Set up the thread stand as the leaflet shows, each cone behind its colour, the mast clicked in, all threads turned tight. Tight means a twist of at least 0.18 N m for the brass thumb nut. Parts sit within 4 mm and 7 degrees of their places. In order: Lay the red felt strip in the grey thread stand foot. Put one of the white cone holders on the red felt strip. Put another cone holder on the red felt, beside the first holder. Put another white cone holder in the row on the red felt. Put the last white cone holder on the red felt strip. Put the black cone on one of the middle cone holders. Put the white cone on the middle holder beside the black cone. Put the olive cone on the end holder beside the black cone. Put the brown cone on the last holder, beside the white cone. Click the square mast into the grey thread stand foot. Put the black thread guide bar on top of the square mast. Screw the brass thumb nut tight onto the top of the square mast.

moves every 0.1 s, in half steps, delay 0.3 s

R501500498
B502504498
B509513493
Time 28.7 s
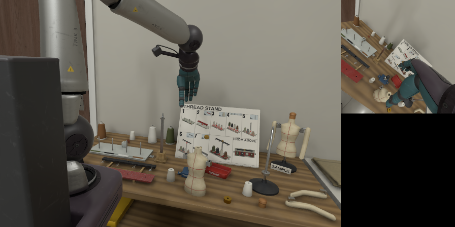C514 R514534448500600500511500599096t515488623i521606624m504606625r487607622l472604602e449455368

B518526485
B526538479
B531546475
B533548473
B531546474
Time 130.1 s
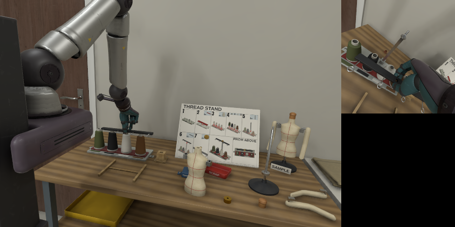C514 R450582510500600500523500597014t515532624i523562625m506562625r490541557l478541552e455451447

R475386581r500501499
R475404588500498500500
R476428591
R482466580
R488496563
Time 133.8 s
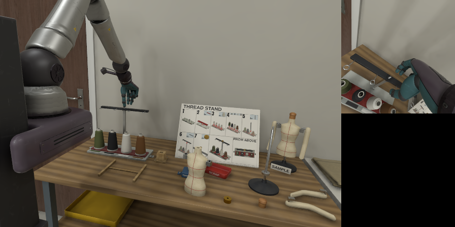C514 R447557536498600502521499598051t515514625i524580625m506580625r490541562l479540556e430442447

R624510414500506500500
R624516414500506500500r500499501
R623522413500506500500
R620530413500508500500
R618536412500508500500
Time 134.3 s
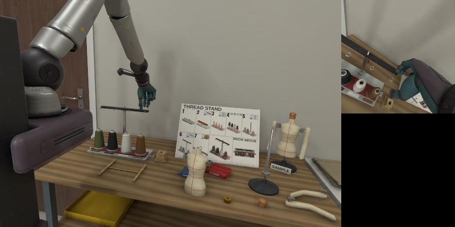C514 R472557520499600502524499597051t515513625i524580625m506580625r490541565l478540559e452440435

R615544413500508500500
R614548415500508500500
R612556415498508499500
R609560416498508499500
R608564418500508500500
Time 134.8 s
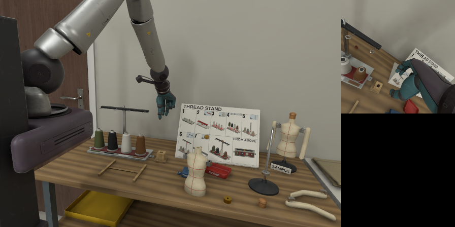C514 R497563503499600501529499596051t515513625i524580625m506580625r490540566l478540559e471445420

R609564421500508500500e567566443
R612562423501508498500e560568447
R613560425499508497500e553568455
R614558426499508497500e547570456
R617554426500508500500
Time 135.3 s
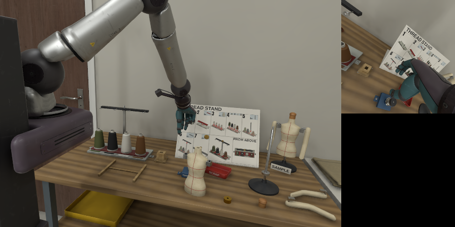C514 R519575487498600501534500594051t515513625i524580625m506580625r490540566l478540559e487457407

R615552422500508500500
R612552415500508500500
R601554407499508497500
R586556396499508497500
R565560385499508497500
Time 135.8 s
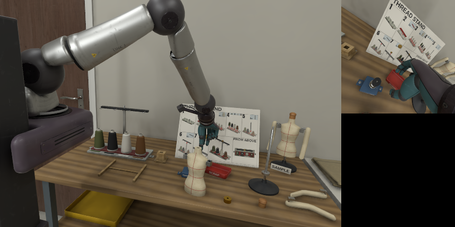C514 R543587472499600501539500592051t515513625i524580625m506580625r490540566l478540559e497472399

R544562377500508500500
R522566371500508500500
R505566372
R493564388501506498500
R487556413
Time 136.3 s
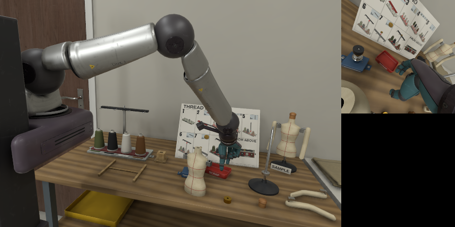C514 R560599452499600500544500590051t515514625i524580625m506580625r490540566l478540559e502485386

R488538446
R493520473498502499500
hold
hold
hold
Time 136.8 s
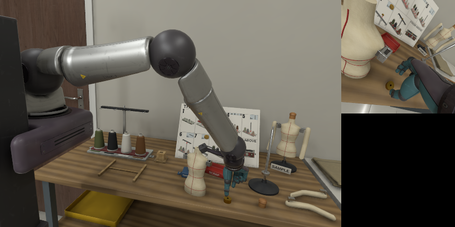C514 R560611431500600501548499588051t515513625i524580625m506580625r490540566l478540559e501495370

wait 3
R496498502
hold
R495498501
hold
hold
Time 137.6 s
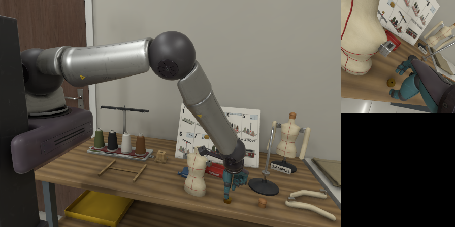C514 R560612430500600500548500588051t515513625i524580625m506580625r490540566l478540559e501496369

hold
R498508499t500505500i500495500m500495500
R500516500
R500530500t500505500i500495500
R500536500t499504500i500495500m500496500
R498532499t499504500i500495500m500496500
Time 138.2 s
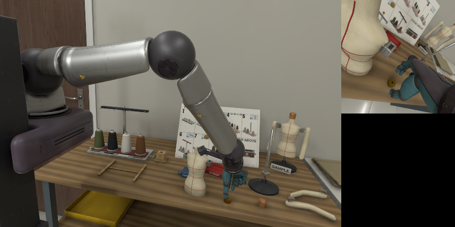C514 R560613430500600500548500588050t515514625i524579625m506579625r490540566l478540559e501495369

R498522499t500504500i500495500m500496500
Rt500505500i500495500m500496500
R498504499t500505500i500495500m500496500
Rt500505500i500495500m500496500
Rt500505500i500495500m500496500
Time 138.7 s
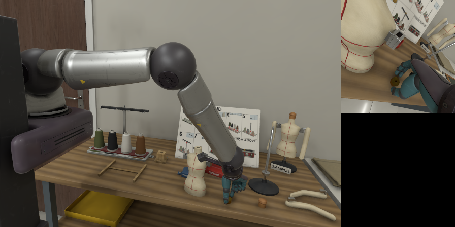C514 R560619430500600500548500588035t515521625i524571625m506572625r490540566l478540559e502501369

Rt500505500i500495500m500496500
Rt500501500i500497500m500496500
Ri500500499m500496501
R497496501500498500500t500503499i500498499m500501500
R499480506500494500500t501512497i499495499m500498499r500500499
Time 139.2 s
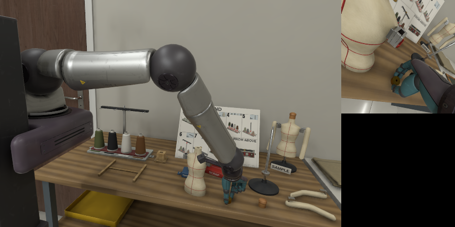C514 R560619430500600500548500588023t515527625i524564626m506566625r490540566l478540559e502502369

R498460515500488500500t502519495i499491498m500495497r500500497l501500498
R499438541500476500500t502516496m500493497
R496424568500462500500r500500497l501501497
R492416595500450500500r500500497
R485416610500444500500i498491497l500500498
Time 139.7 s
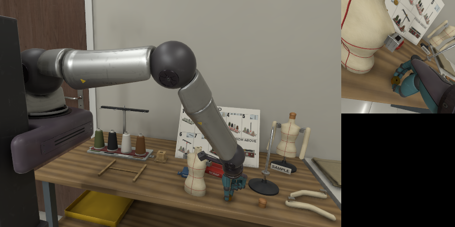C514 R560616431500600500544500590020t515529624i524564626m507565625r490540564l479540558e502500370

R472418616500440500500r500500497l500500498
R457422614500438500500t502516495m499493497l500500498e503470576
R438426610500438500500t502518495i498490497m499492497r500501497l500501498e499466572
R424432603500438500500t503520494i498489497m499491497l500501498
R407438593502436501500r500501498l500501498
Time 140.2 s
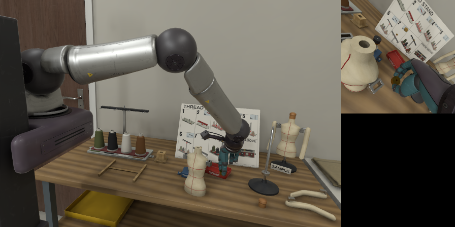C514 R557600451500600500511500599020t515529624i524563625m507564625r490540560l479540554e503492381

R396444584502436501500r500501498l500501498
R387446575502436501500i498488496
R382446571500436500500
R381444566500436500500r499501499
R380440563500436500500
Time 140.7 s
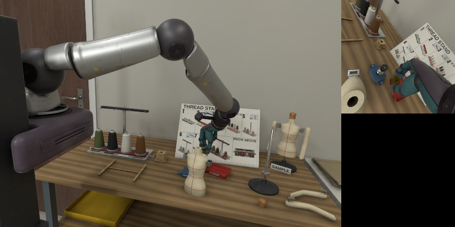C514 R541587470500600500467500594019t515529624i524563626m506564625r490541557l478542551e502486394

R383436563500436500500
R383432563500436500500
R385430564500438500500
R386430565499438502500
R387434567499438502500
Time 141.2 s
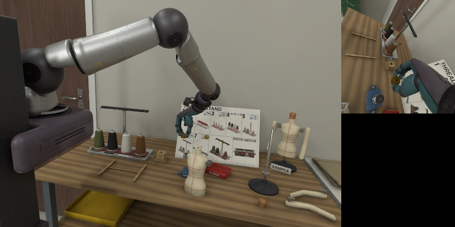C514 R517576484501600500429500571019t515529624i524563625m506564625r490542556l478542551e499478403

R388436570499438502500
R387444575500438500500
R385448578500438500500
R386456581500440500500
R385462582500440500500
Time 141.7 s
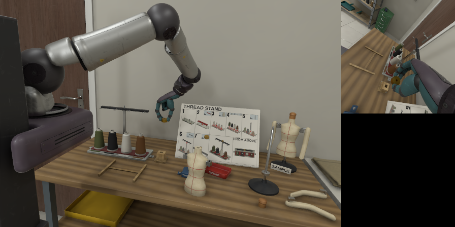C514 R495563498500600500406500534019t515529624i524563625m506564625r490542556l478542551e494472417

R384470584500440500500
R385476587500442500500
R384480589500442500500
R384486589500444500500
R385492590500444500500
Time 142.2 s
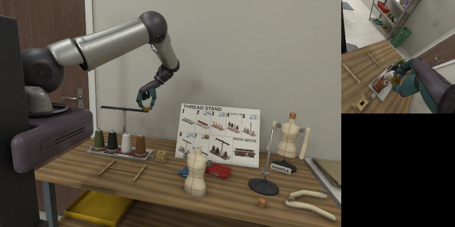C514 R472555515500600500400500492019t515529624i524563625m506564625r490542556l478542551e485474437

R389498587500446500500
R403504575500454500500
R424510557500462500500
R454508533
R477504514
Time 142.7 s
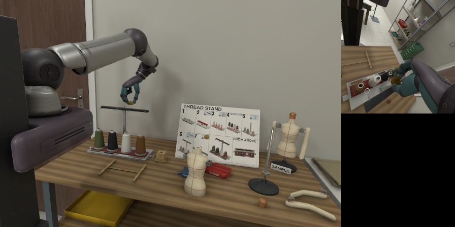C514 R449553533500600500411500454019t515529624i524563625m506564625r490542556l478542551e467484461

hold
hold
hold
hold
hold
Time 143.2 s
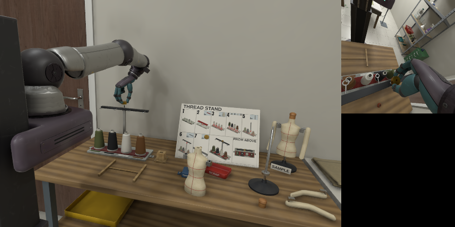C514 R441554539500600500418500443019t515529624i524563625m506564625r490542556l478542551e453493471

hold
R501500494
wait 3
Rt502520493m500492496r500501500
hold
hold
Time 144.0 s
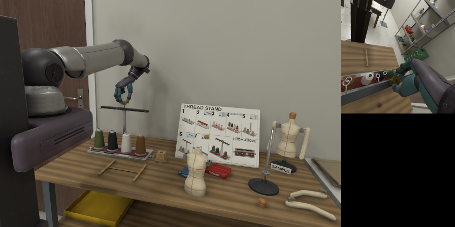C514 R442555539500600500418500443019t515529624i524563625m506564625r490542556l478542551e453493471

R502502497501498498500
R501508498
R501512498
R499514497499500497500
R499516497
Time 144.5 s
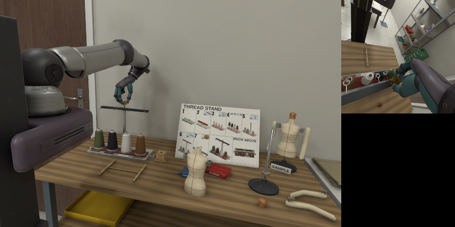C514 R442555539500600500418500443019t514529624i524563625m506564624r490543556l478542551e453493471

R499516497
R499514497
R499510497502504501500
R500506496502528501500
R500502496502558501500
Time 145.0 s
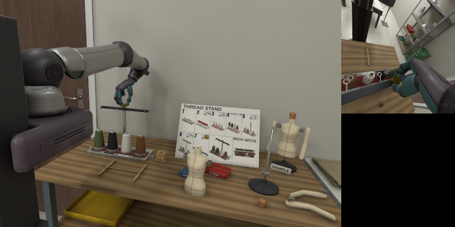C514 R442558539502600500418501442019t514529624i524563625m506564624r490543556l478542551e452495472

R502500497500596500500
R502500497500624500500e604420409
R502500497501640503500
R500500496502648501500
R499500497502652501500
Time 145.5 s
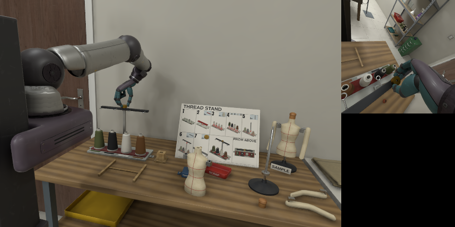C514 R442559539502600499404502473019t514529624i524562625m506564624r490543556l478542551e460490467

R500500496502652501500
R500502496502652501500
R500502496502648501500
R502502497503634499500t505520494
R503502495503616499500
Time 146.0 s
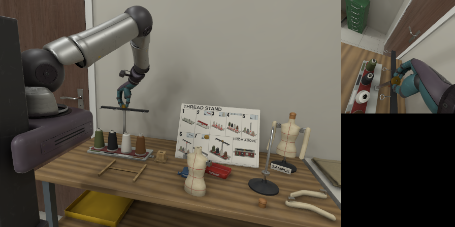C514 R441559539501600498427502568019t513529624i524562625m506564624r490543556l478542551e472468448

R503502495503602499500
R503502495501594498500e298464537
R502500497501590498500
R502500497499588497500e289514532
R502500497499592497500
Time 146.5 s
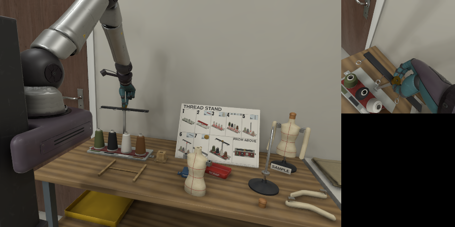C514 R441560539498600499504501600019t513529624i524562625m506564624r490543556l478542551e444447448

R502500497499604497500e285570527
R502500497499616497500
R499498497499630497500
R499498497499640497500
R498498499498646496500
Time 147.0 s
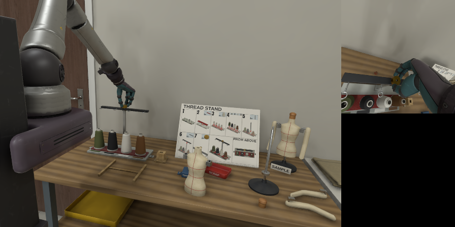C514 R442560539497600500564502577019t515529624i525563625m506563624r490543556l478542551e403449454

R498500499498648496500
R497500498497650498500
R498500496498650499500t505521494m500493498
R498500496497638501500
R499500495496620500500
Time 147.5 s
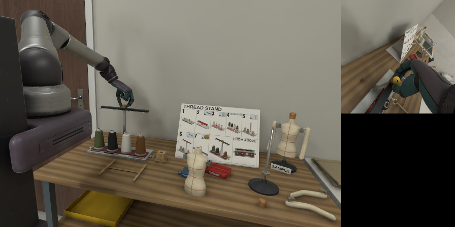C514 R442560539498600503599502489019t514528624i524562625m506563624r490543556l478542551e379472462

R499500495496582500500
R499500495497546501500
Rt507521494m500492497
hold
hold
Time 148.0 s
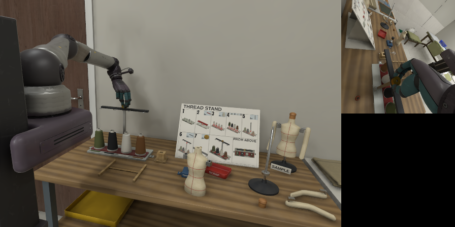C514 R442560539501600502559501419019t513528624i524562625m506563625r490543556l478542551e396490475

hold
R501500498499500502500t503512497i498494498m500496498
R501498498499498502500t500501500i500499500m500499500
R502496497499472502500t499498500i500502500m500502500
R502492497499440502500t500496500i500504500m500504500
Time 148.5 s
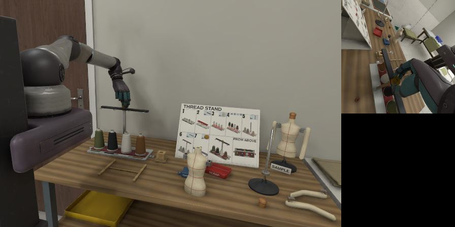C514 R442560539501600502555501416019t515528625i524562625m506563624r490543556l478542551e399492476

R501490498499402502500t500493500i500509500m500508500r500499502l500499501
R501486498498374499500m500508500r500498504l501498503
R502486497499358497500t500497500i500505500m500505501r500497505l501498506e400408426
R500486496499350497500r500499506l500499504e426396421
R500488496499348497500t500501500
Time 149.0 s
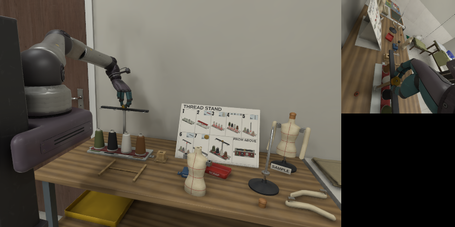C514 R442559540498600501580502440031t515522625i524569625m506569625r490542557l478541552e392487473

R500492496501348498500m500499500r500500504l500500502
R500498496502354497500r500500502
R499500495504360498500r500500502
R498498496504374498500l501500501
R497494498503388499500l501500501
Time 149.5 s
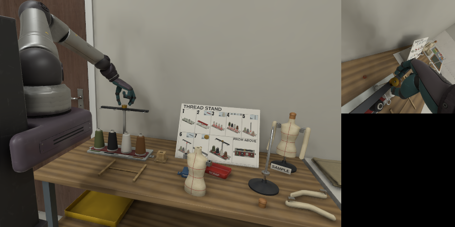C514 R442557540498600499593502537036t515521625i524572625m506572625r490540564l478540557e381466459

R497492501503400499500e701442469
R497490501504406500500l500499501e704468467
R499490502504410500500e703492466
R502488501504410500500e699512464
R502488501503408502500e694534465
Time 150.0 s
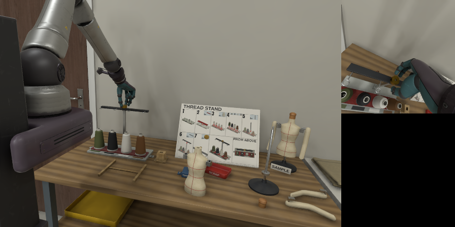C514 R442559539500600498536502593035t515521625i524572625m506572625r490541566l479540559e412445453

R502490501502392504500e697566467
R502490501502374504500
R504490500502358504500
R507490500504352505500
R507492497502350504500
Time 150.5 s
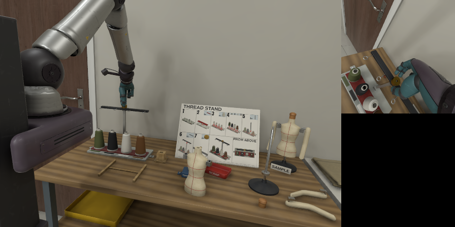C514 R441558539501600498470503595035t515521625i524572625m506572625r490541566l478539559e449448447

R508496495502348504500
R506502494501348503500
R506508494499350502500
R503512495497360501500
R501512494496378500500
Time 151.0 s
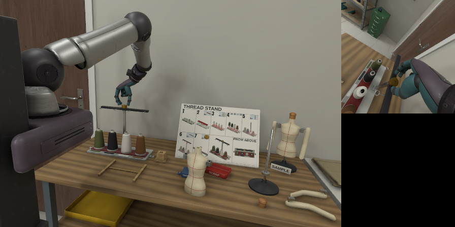C514 R441557540501600501403501524035t515521625i524572625m506572625r490541566l478539559e471472451

R500508493496416500500
R501502491497454501500
hold
hold
R500498496498498499500
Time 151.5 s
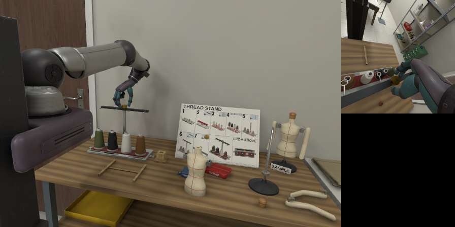C514 R441560540500600501417501444035t515521625i524572625m506572625r490541566l478539559e455494470

hold
hold
hold
R502498497500502500500t500506500i499495500m500495500
hold
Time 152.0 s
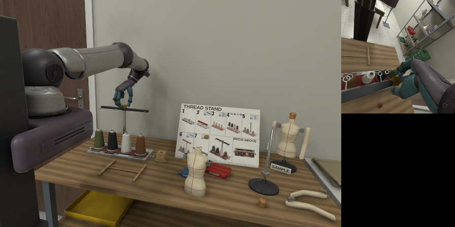C514 R441559539500600500420500440035t515521625i524572625m506572625r490541566l478539559e452496472

R502498497500504500500t500506500i500495500m500495500
R500500496500504500500t500506500i500495500m500495500
R500498496500506500500t500501500i500495500m500495500
R500498496500510500500i500495500m500495500
R499498497502532501500i500495500m500500499
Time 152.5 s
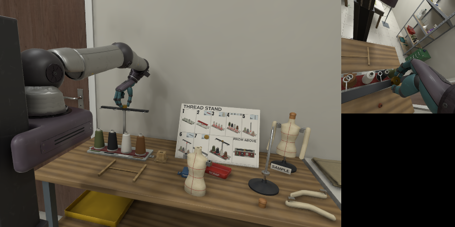C514 R442559539500600500419500441025t515526625i524567625m506567625r490541566l478539559e452496472

R499500497502560501500t501510498i500498500m500497499
R501500498502596501500t502520495i499495498m500494497r500500498l501501498
R501498498502622501500t503526492i498491496m499490496r500500497
R499498497501640503500t504526491i498489495m499488495l501501497
R498498496501648503500i498488496r500500497
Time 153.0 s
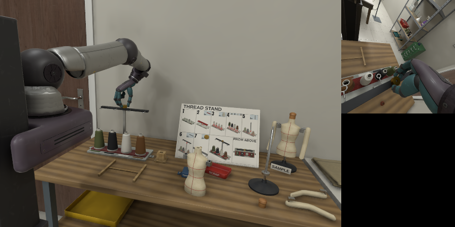C514 R442560539501600500409501459021t514527625i524563626m506564625r490541566l478539559e457492469

R499498497501650503500t503523492i498489496r500500497l500500498
R498498499502652501500t504525491i498488496l500500498
R498498499502652501500r500500497l500500498
R499500497502648501500l500501498
R499498497503632499500i497488496r500501497l500501498
